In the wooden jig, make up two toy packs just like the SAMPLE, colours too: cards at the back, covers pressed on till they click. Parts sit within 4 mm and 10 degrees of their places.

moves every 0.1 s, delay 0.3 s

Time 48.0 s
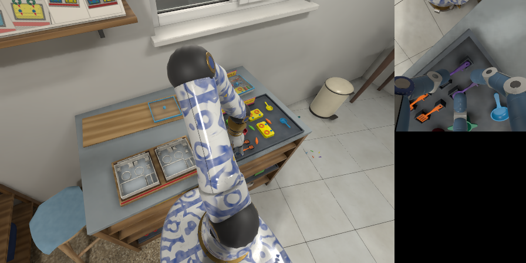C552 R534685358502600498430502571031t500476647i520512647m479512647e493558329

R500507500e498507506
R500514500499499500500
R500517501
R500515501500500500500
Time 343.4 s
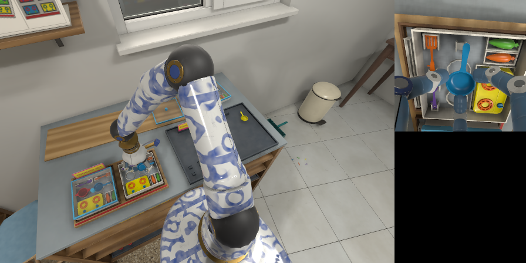C552 R438681337500600500498500400034t500475646i523513646m479512646e493557328

hold
R498508501500497500500
R497516501499494500500
R497515501
R499510501
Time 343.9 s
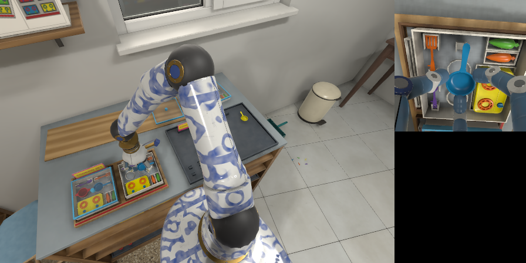C552 R438681337499600500498500400034t500475646i523513646m479512646e493557328

R500507500
R500504500m502499500
Rt500501500i499499500m501500500
Rt500499500i501500500m499500500
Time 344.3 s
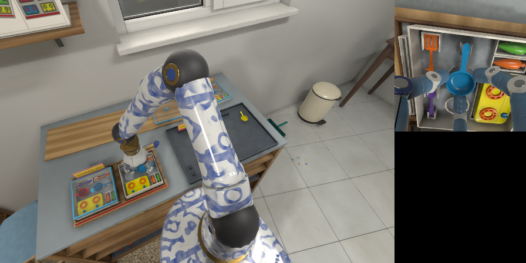C552 R437686337499600499503499400034t500475646i523513646m479512646e490562331

Rt500498500i501501500m499500500
Rt500498500i502501500m498501500
Rt500497500i502501500m498501500
Rt500497500i503502500m496502500
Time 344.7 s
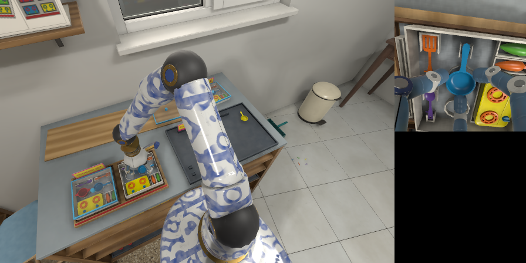C552 R437688337499600499503499400035t500475646i523513646m479512646e490562332

Rt500497500i501501500m497502500
hold
Ri500500501m499501500
Rm499501500
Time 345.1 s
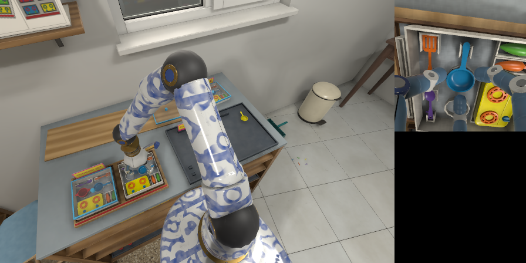C552 R437688337499600499503499400041t500471646i526514646m476513646e490562331

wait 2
R500487499t500505500i495497500m505497500
R504474501500502499500t500511500i490495500m510494500
R520475509500509498500t500512500i489494500m510494500
R538484519500518498500t500506500i495497500m505497500
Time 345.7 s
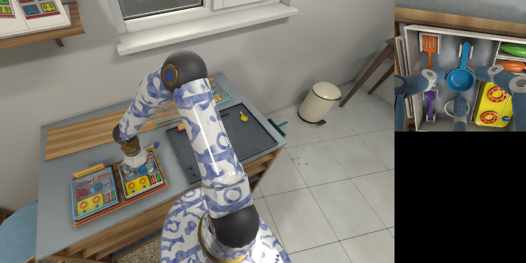C552 R437687337499600499503499400045t500470646i526515647m473515647e490562331

R550492526501526497500t500503499i495497498m504498498
R556497528501531496500t500502500i497498500m502499500
R557499529501534496500t500501500i498499500m501499500
R558500530502536496500t500502499i497498499m503499499
